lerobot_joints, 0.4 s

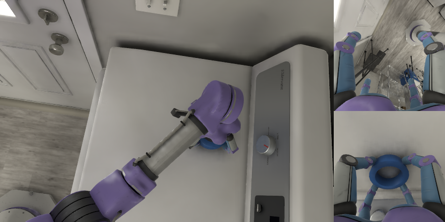R joints 57 40 41 57 -119 44, 651 -736 983, 6 -13 -99, 82 -56 12, 102, tips 0 -62 179, 61 -1 178, 0 60 179, -60 -1 179. L joints -4 135 119 -73 79 -90, 444 406 1171, 0 0 -100, 0 -100 0, 195, tips 0 110 179, 110 0 179, 0 -110 179, -110 0 179. Camera 363 -623 1876, 32 4 -95, 32 -95 6
{"right_j1.pos": 56.9, "right_j2.pos": 39.6, "right_j3.pos": 40.6, "right_j4.pos": 56.5, "right_j5.pos": -118.9, "right_j6.pos": 44.1, "right_grip.pos": 52, "right_thumb_x.pos": 0.0, "right_thumb_y.pos": -62.1, "right_thumb_z.pos": 178.7, "right_index_x.pos": 60.8, "right_index_y.pos": -0.9, "right_index_z.pos": 178.4, "right_middle_x.pos": 0.1, "right_middle_y.pos": 59.6, "right_middle_z.pos": 178.8, "right_ring_x.pos": -60.4, "right_ring_y.pos": -0.8, "right_ring_z.pos": 178.6, "left_j1.pos": -3.5, "left_j2.pos": 134.6, "left_j3.pos": 119.3, "left_j4.pos": -73.0, "left_j5.pos": 78.8, "left_j6.pos": -90.0, "left_grip.pos": 100, "left_thumb_x.pos": 0.0, "left_thumb_y.pos": 109.8, "left_thumb_z.pos": 178.8, "left_index_x.pos": 109.9, "left_index_y.pos": 0.0, "left_index_z.pos": 178.8, "left_middle_x.pos": 0.0, "left_middle_y.pos": -109.9, "left_middle_z.pos": 178.8, "left_ring_x.pos": -109.9, "left_ring_y.pos": 0.0, "left_ring_z.pos": 178.8}

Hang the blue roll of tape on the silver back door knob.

{"right_j1.pos": 54.8, "right_j2.pos": 40.1, "right_j3.pos": 47.9, "right_j4.pos": 62.9, "right_j5.pos": -126.9, "right_j6.pos": 51.2, "right_grip.pos": 45, "right_thumb_x.pos": 0.0, "right_thumb_y.pos": -41.2, "right_thumb_z.pos": 173.4, "right_index_x.pos": 27.8, "right_index_y.pos": 2.2, "right_index_z.pos": 168.4, "right_middle_x.pos": -1.1, "right_middle_y.pos": 23.5, "right_middle_z.pos": 166.8, "right_ring_x.pos": -24.6, "right_ring_y.pos": 1.8, "right_ring_z.pos": 167.6, "left_j1.pos": -3.5, "left_j2.pos": 134.6, "left_j3.pos": 119.3, "left_j4.pos": -73.1, "left_j5.pos": 78.8, "left_j6.pos": -90.0, "left_grip.pos": 100, "left_thumb_x.pos": 0.0, "left_thumb_y.pos": 109.8, "left_thumb_z.pos": 178.8, "left_index_x.pos": 109.9, "left_index_y.pos": 0.0, "left_index_z.pos": 178.8, "left_middle_x.pos": 0.0, "left_middle_y.pos": -109.9, "left_middle_z.pos": 178.8, "left_ring_x.pos": -109.9, "left_ring_y.pos": 0.0, "left_ring_z.pos": 178.8}
